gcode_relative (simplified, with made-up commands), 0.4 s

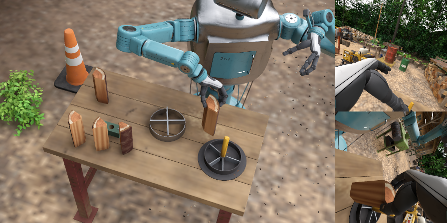R 476 -155 996, 44 2 -90, -16 99 -6, 48, tips 16 16 124, 21 78 125, 4 78 125. L 465 138 1208, 31 -82 -49, -95 -29 -11, 96, tips 15 12 123, 21 -106 124, 4 -106 125. Base. Camera 1598 -474 2391, -61 7 -79, 8 100 3

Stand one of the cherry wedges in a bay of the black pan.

T1 G91 G1 X49.8 Y65.7 Z-0.9 A0.3 B-0.2 C5.6 S32.7
T1 M100 (thumb) -0.9 -4.1 1.0
T1 M100 (index) -0.5 2.1 0.9
T1 M100 (middle) 0.0 2.1 0.2
